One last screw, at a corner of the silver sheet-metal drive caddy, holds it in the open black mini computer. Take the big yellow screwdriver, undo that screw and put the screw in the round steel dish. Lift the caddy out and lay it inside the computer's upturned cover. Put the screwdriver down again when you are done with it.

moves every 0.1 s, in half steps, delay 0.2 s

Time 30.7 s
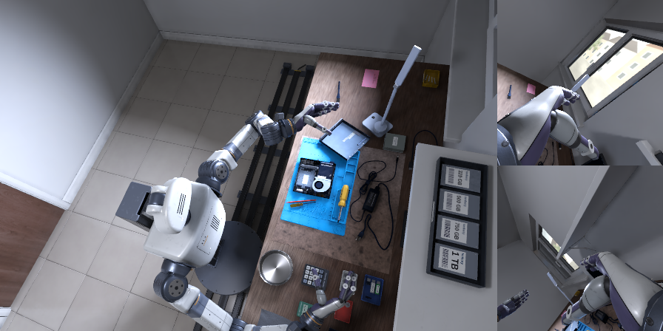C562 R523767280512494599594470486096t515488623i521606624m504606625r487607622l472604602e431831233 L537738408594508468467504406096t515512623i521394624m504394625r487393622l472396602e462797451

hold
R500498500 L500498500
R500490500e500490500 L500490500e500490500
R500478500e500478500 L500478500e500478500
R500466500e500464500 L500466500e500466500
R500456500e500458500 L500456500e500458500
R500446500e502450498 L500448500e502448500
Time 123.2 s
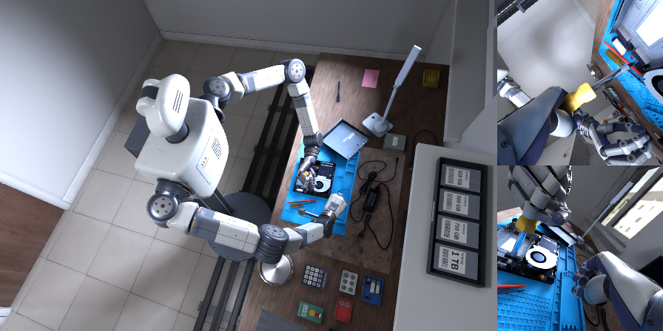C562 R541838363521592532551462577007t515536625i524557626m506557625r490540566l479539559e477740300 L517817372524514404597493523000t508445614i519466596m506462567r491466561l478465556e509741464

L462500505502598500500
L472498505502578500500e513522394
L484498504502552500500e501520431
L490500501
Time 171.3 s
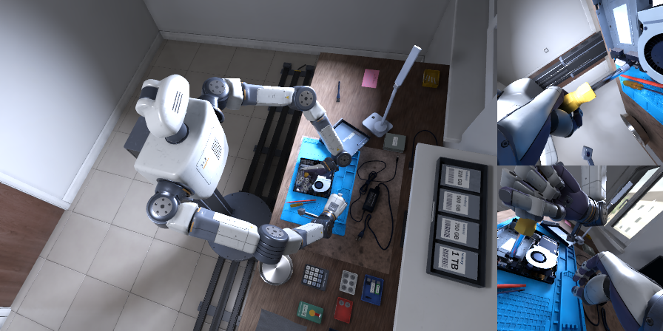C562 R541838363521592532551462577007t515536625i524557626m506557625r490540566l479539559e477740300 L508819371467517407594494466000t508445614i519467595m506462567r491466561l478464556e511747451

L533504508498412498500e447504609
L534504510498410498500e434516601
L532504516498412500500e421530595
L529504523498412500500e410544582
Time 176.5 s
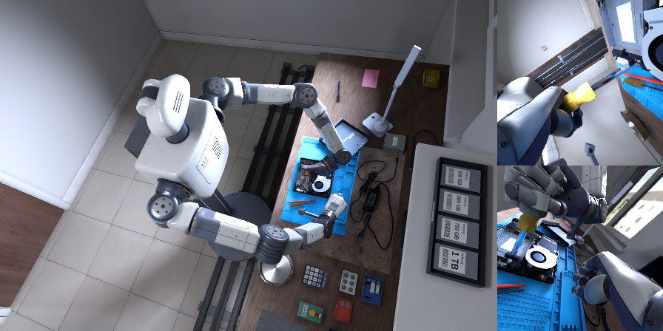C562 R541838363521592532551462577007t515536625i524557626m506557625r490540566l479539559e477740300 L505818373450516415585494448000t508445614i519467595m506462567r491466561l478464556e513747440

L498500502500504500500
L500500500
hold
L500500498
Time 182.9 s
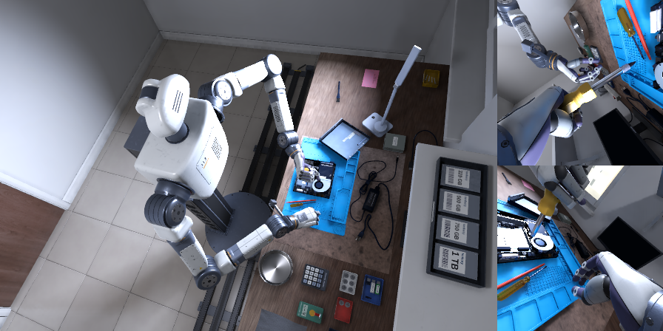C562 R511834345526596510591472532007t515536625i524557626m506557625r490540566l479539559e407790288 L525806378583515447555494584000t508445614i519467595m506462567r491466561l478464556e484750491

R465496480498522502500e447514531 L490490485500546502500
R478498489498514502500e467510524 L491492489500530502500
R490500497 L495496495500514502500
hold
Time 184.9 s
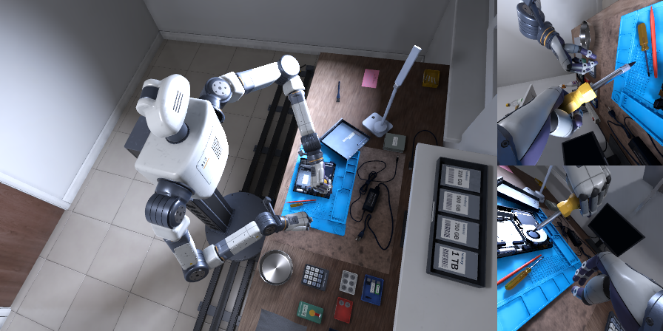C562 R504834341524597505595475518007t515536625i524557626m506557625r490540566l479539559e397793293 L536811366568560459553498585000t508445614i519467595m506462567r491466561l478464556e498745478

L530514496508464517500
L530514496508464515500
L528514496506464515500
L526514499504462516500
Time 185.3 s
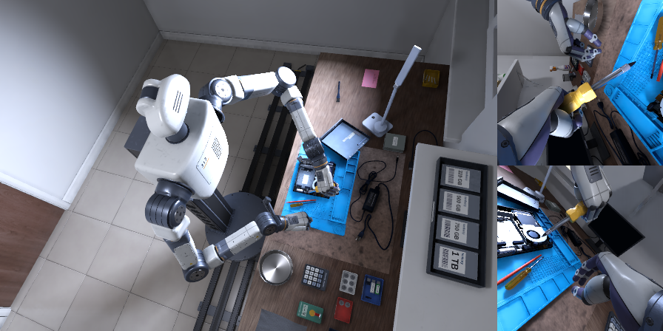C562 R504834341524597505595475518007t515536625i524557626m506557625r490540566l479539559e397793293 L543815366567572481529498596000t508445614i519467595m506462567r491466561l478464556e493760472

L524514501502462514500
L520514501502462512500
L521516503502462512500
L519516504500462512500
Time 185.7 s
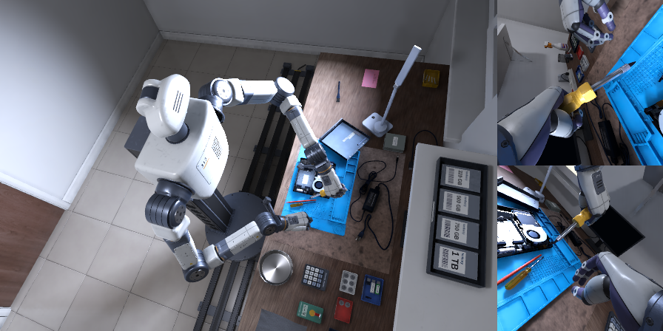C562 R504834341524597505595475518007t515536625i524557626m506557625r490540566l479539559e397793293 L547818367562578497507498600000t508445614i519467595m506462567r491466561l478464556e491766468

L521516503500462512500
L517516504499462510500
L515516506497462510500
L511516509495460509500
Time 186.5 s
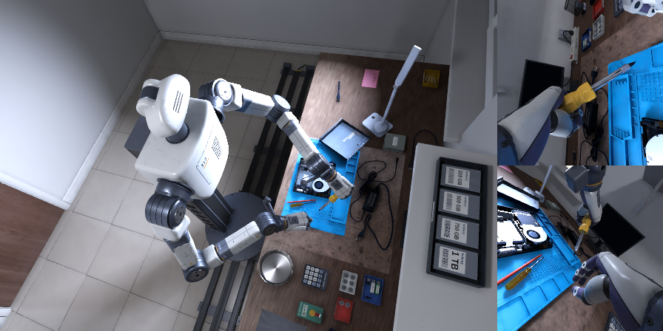C562 R504834341524597505595475518007t515536625i524557626m506557625r490540566l479539559e397793293 L553826370543587525453498588000t508445614i519467595m506462567r491466561l478464556e485779453

L507516511495460507500
L505516511495462505500
L502516512495462505500
L500516514495460505500
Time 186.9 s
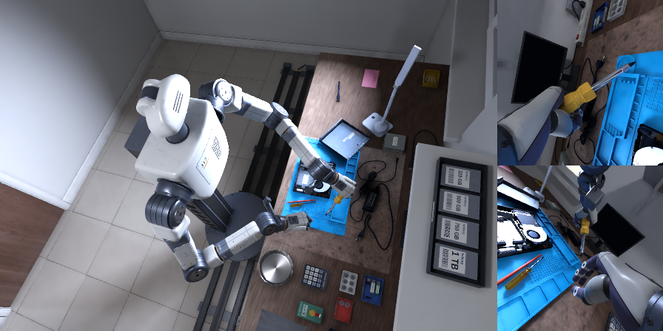C562 R504834341524597505595475518007t515536625i524557626m506557625r490540566l479539559e397793293 L555829373531590532431498572000t508445614i519467595m506462567r491466561l478464556e482783447

L500516514494460503500
L500518514496460502500
L502516514496462502500
L502512512496468502500
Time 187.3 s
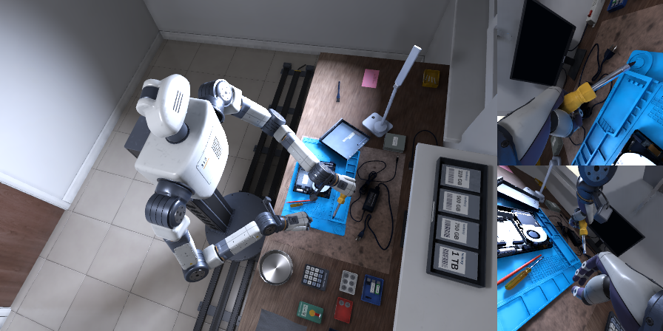C562 R504834341524597505595475518007t515536625i524557626m506557625r490540566l479539559e397793293 L554833375521592535416499554000t508445614i519467595m506462567r491466561l478464556e479786442

L501508508496478502500
L499504504498488500500
hold
L500500500500498500500
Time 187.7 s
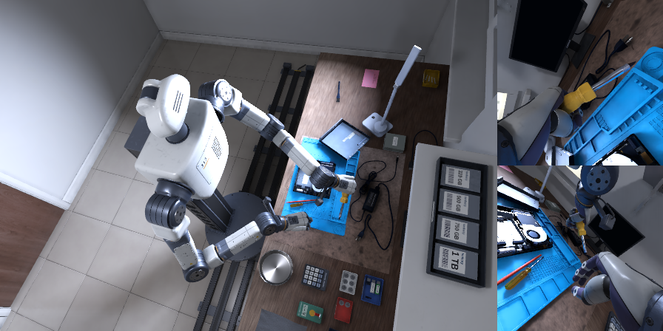C562 R504834341524597505595475518007t515536625i524557626m506557625r490540566l479539559e397793293 L554835378512593536407498536000t508445614i519467595m506462567r491466561l478464556e477788437

hold
hold
L500518500
L500538500498502500500
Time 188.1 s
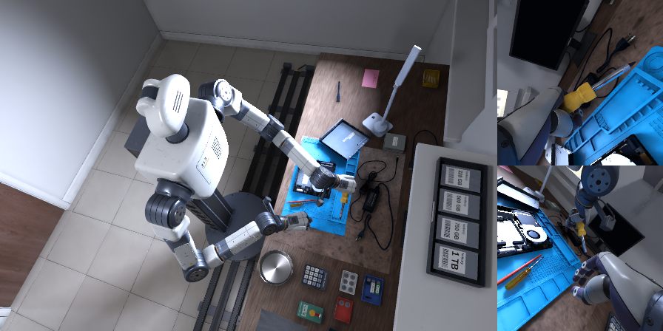C562 R504834341524597505595475518007t515536625i524557626m506557625r490540566l479539559e397793293 L554835378512593536406498535000t508445614i519467595m506462567r491466561l478464556e477788436

L500548500
L500542500
L500534500
L500524500
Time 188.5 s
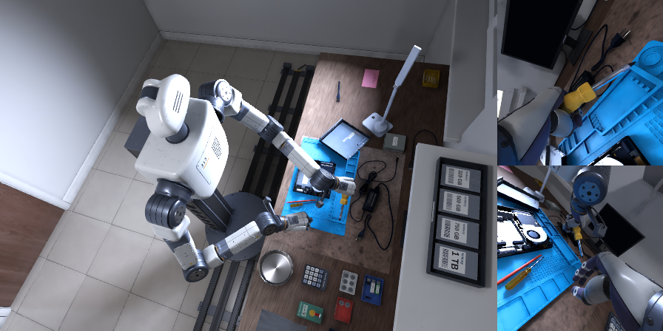C562 R504834341524597505595475518007t515536625i524557626m506557625r490540566l479539559e397793293 L555843378512593535407498536000t508445614i519467595m506462567r491466561l478464556e476788435

L500518500
L500512500
hold
hold
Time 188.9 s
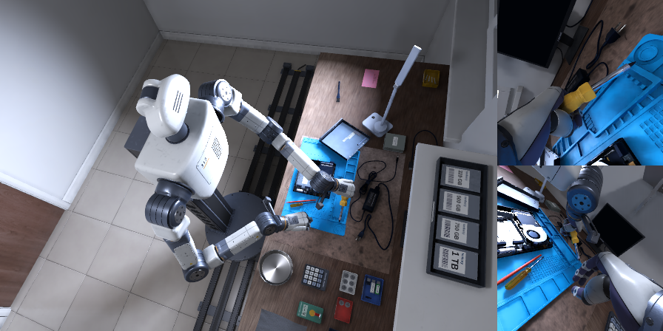C562 R504834341524597505595475518007t515536625i524557626m506557625r490540566l479539559e397793293 L555847378512593535407498536000t508445614i519467595m506462567r491466561l478464556e475789434

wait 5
Lt487515505i501497507m500499511r500500510l503500508
Li501496508m500497513r500499512l502499510
Lt489513504i501494509m501497513r500498512l503498510
Lt495507502i500494508m500495513r499496513l501496510
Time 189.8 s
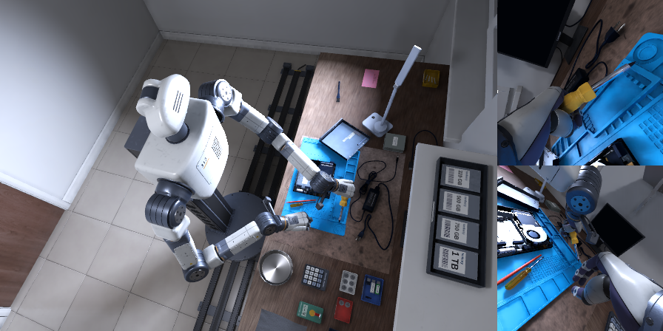C562 R504834341524597505595475518007t515536625i524557626m506557625r490540566l479539559e397793293 L555848378512593535407498536000t506448616i519467597m506463568r491466563l479465558e475789434

Li500496507m499495512r499495513l500496510
Li500499504m499498508r499497510l498495510
Li500502502m500501506r500500507l497494510
Li500505501m500502505r500501505l498496508
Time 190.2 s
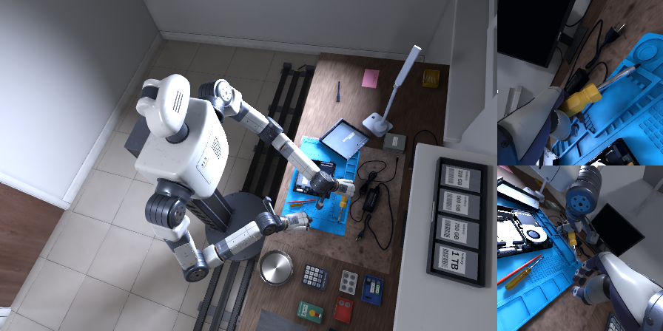C562 R504834341524597505595475518007t515536625i524557626m506557625r490540566l479539559e397793293 L555848378512593535407498536000t495462620i520459610m506457589r490462584l480460574e475789434

Li500506500m500501505r500501505l500499505
Li500503502m500501506r500500506l503505501
Li500497504m500500506r500500506l503507500
Li501490507m499500506r500500506l503507500
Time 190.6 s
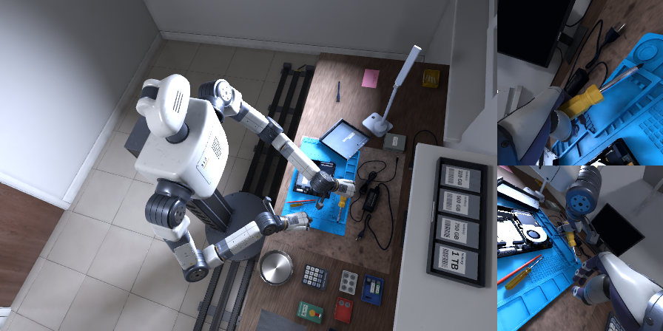C562 R504834341524597505595475518007t515536625i524557626m506557625r490540566l479539559e397793293 L555848378512593535407498536000t494463621i520463611m506458595r490462590l478456584e475789434

Li502489507m499499506r500499506l503507499
Lt499502499i501493505m500501505r500500506l501502503
Lt497507499i500481507m499486512r498487512l497490510
Li500483505m499485511r498486511l497490511
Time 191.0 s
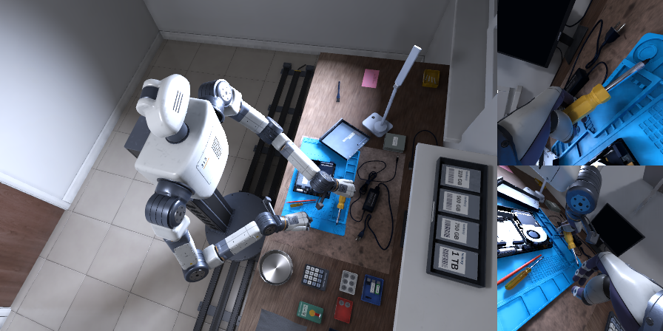C562 R504834341524597505595475518007t515536625i524557626m506557625r490540566l479539559e397793293 L555848378512593535407498536000t495466621i521453620m505458604r490462598l482466584e475789434

Lt498504499m500484510r499485511l497488510
Lm503482508r500490507l497487508
Lm503484507r500492506l496487507
Lm501491505r499494505l497491505
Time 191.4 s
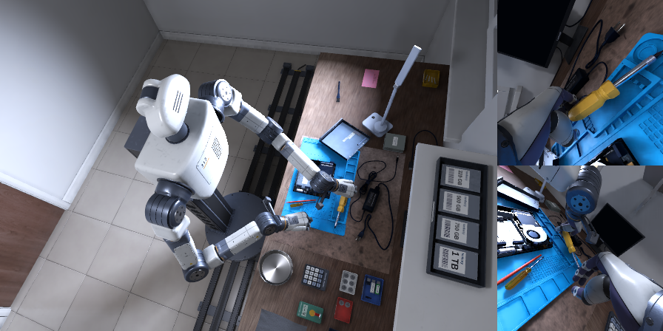C562 R504834341524597505595475518007t515536625i524557626m506557625r490540566l479539559e397793293 L555848378512593535407498536018t492472620i521437625m504443617r488448611l479455596e475789434

Lm498501504r499495505l498494504
Lm497506502r499495504l499496503
Lm498506501r500496503l499496503
Ll499495503
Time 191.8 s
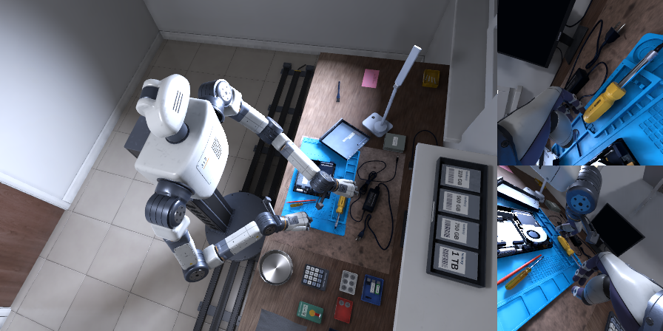C562 R504834341524597505595475518007t515536625i524557626m506557625r490540566l479539559e397793293 L555847378512593535407498536025t492472620i521436625m506429625r488438619l475442604e475789434

Ll499495503
Ll499496502
hold
Lt499504500i500492500m500493499r500492500l500491500
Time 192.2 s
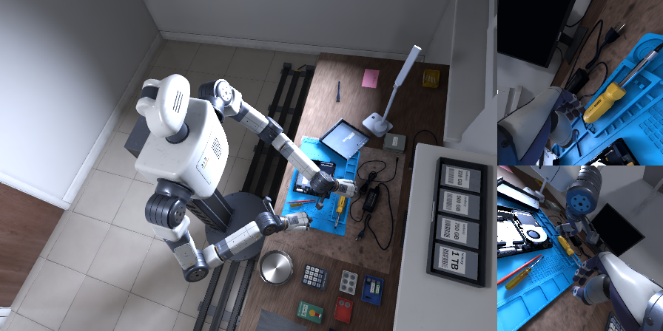C562 R504834341524597505595475518007t515536625i524557626m506557625r490540566l479539559e397793293 L555847378512593535407498536022t492472620i521436625m504435626r488435621l473434609e475789434

hold
hold
Lm500498500
hold
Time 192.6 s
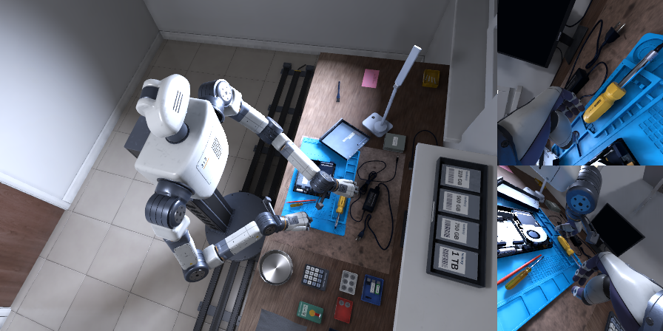C562 R504834341524597505595475518007t515536625i524557626m506557625r490540566l479539559e397793293 L555847378512593535407498536032t491475620i521429625m504429625r488428622l473426609e475789434

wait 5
Rt500506500i500494500m500495500 L499482496
L497462492
Rt500506500i500494499m500495500 L497436490e511494509
Rt500506498i499495498m500497499 L493424495e514492512
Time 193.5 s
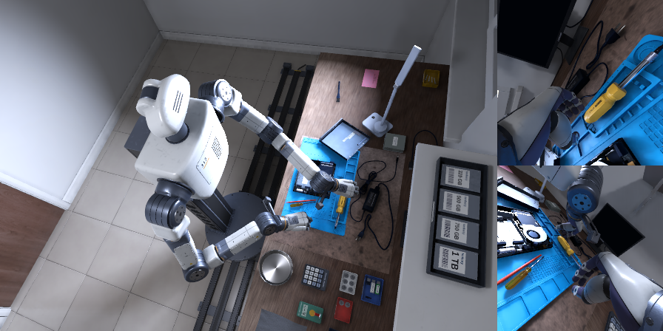C562 R504834341524597505595475518001t515538625i524555626m506555626r490540566l479539559e397793293 L554845377512593535407498536034t491476620i521428625m504428625r488427622l473425609e475789434

Rt501518493i497490496m499492496r500501498l500500498 L490422517e508492531
Rt502522490i497489495m499490494r500500497l501500497 L483432544
R500500500t501512495i498493497m500495497r500500497l501501497 L482442567
Rt501502499i499498499m500499499r500500497l501501497 L481448571
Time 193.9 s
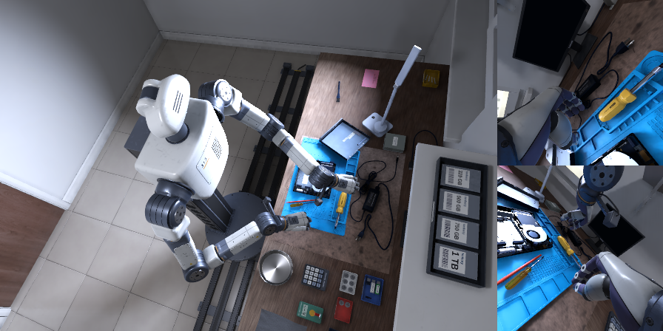C562 R504834341524597505595475518000t515545623i524550625m506550624r490540564l479539558e397793293 L552830380512593535407499536034t491476620i521428625m504428625r488427622l473425609e477787441

Rt500501499i499499500m500500501r500500497 L485458560
Rm499500500r500500497l500500498 L489468544
Ri500498499m500499500r500501498l500500499 L495482523
hold
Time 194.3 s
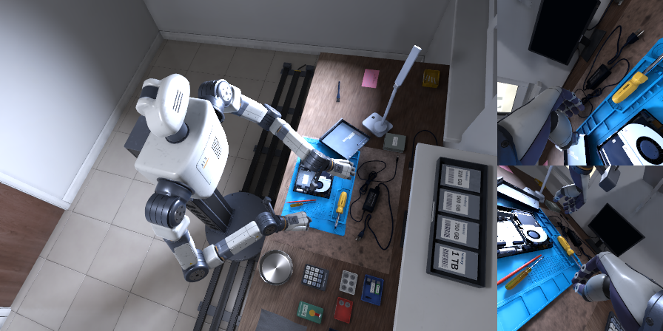C562 R504834341524597505595475518000t515543624i524551626m506551625r490540560l479540555e397793293 L549821392512593535407499536034t491476620i521428625m504428625r488427622l473425609e474786452

Rr500501500
hold
Rm500499499r499500501l500500501
Ri499498499
hold
Rt501503500 L502502500
hold
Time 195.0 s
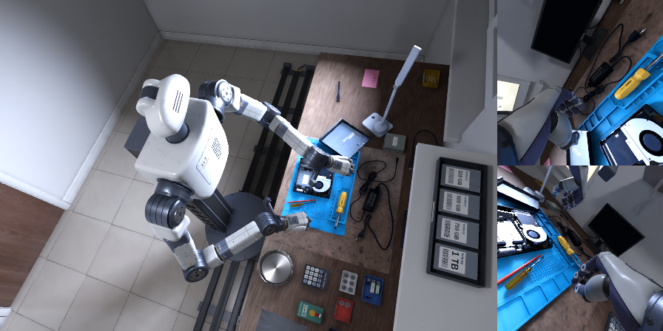C562 R504834341524597505595475518000t515543623i524551625m506551625r490541560l478540555e397793293 L549820393512593535407498536034t491476620i521428625m504428625r488427622l473425609e474786453

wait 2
Lt501501500i500498500
Lt505509503i500490502m500494501r500506498l500501500
Lt512521505i501482502m501483502r501519487l503515496
Lt516526504i502474499m502474501r502530468l506533480
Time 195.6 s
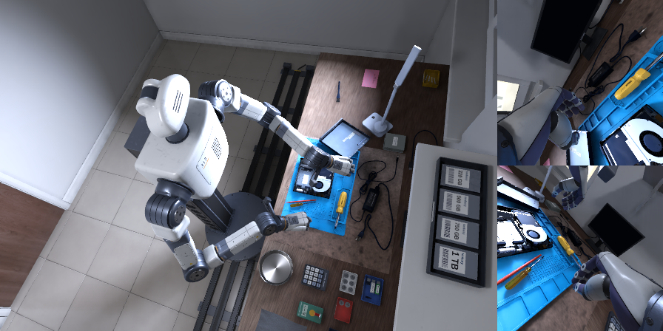C562 R504834341524597505595475518000t515543624i524551625m506551625r490541560l478540555e397793293 L549820393512593535407498536035t491477620i522426625m504427625r488427621l473425609e474786453

Lt518524501i502477497m502474499r502526454l506533462
Lt512516498r501511462l501517461
Lt507508499m501492499r501502479l501503473
Ll500499488
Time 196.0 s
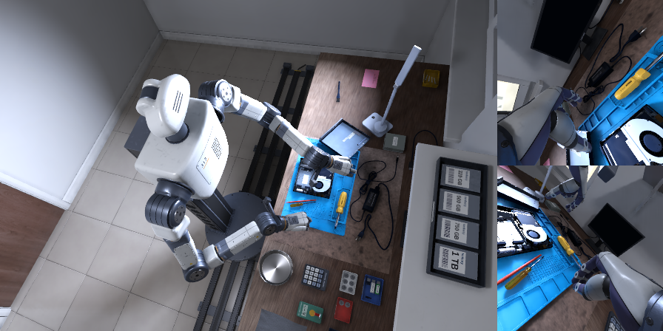C562 R504834341524597505595475518000t515543624i524551625m506551625r490541560l478540555e397793293 L549820393512593535407498536089t508504625i523399626m506402627r489458588l478458587e474786453

Lt501501500
L497502504498504500500t500486501i500512501m500512500r500500499l501500498
L491502509496510502500t500484501
L484502516492520503500t500487500i500513500m500511499
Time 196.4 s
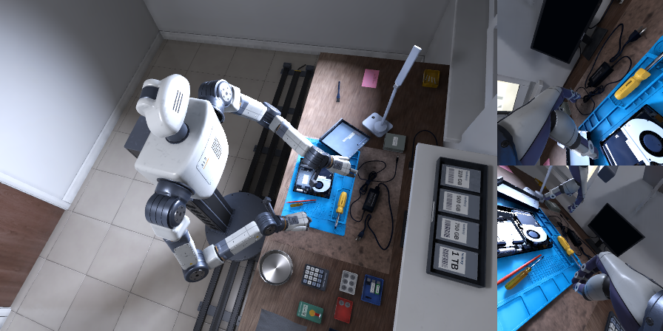C562 R504834341524597505595475518000t515543624i524551625m506551625r490541560l478540555e397793293 L549820393512593535407498536096t515512623i524394624m506394626r490460567l478461560e474786453

L479502525488528503500t500490500i500511500m500511500
L473504530487534506500t500486500i500512500m500512500
L472504532487536506500t500485500i500512500m500512500
L473504530487538506500t500488500i500512500m500512500
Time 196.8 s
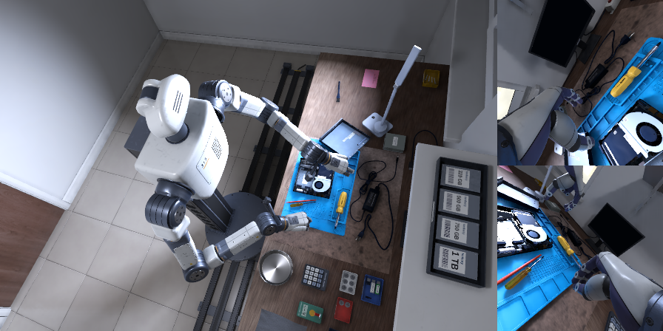C562 R504834341524597505595475518000t515543624i524551625m506551625r490541560l478540555e397793293 L547821395514595529412499547070t515494624i524411625m506409625r490460566l479461559e472784461

L473504530485538506500t500491500i500512500m500512500
L473504530485536506500t500491500i500512500m500512500
L472504532485536506500t500498499i500502499m500502499
L473504530487536506500t501484496i499508498m500508498r500499498l500500498
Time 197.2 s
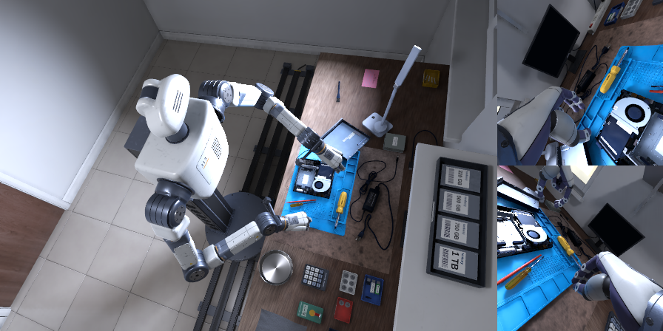C562 R504834341524597505595475518000t515543624i524551625m506551625r490541560l478540555e397793293 L541822401516597517426501568038t515478625i524427625m506425625r490460566l479461559e468777477

L474504532487538506500t500497500i500502500m500502500r500499500l500499500
R505500511500496500500 L473506530487538506500t502484496i499509499m500509498r500499498l500500499
R512500531500490498500 L474506532485538506500t500505502i501499501m500501501r500500501l500500501
R521500558500482498500 L474506532485536506500t501493498i500504499m500505499r500500499l500500499
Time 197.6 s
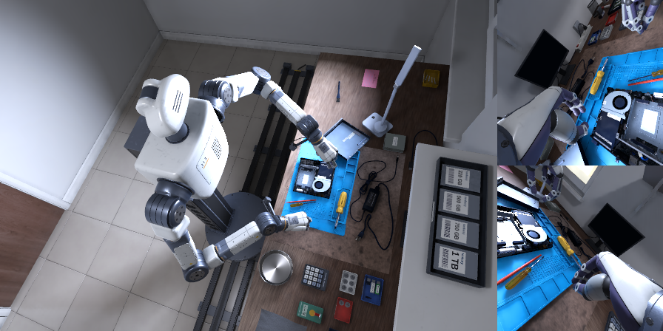C562 R504834341524597505595475518000t515543624i524551625m506551625r490541560l478540555e398793293 L535822407515599502448506585018t515467623i523435625m506434624r490460566l479461559e467762493

R531500583500474498500 L476504531485536506500t499509502i501497501m500498501r500500501l500500501
R537500602502468498500 L475506529487536506500m500498501
R540500608502466498500 L477506529487536506500
R540500608501464496500 L475506527487538506500
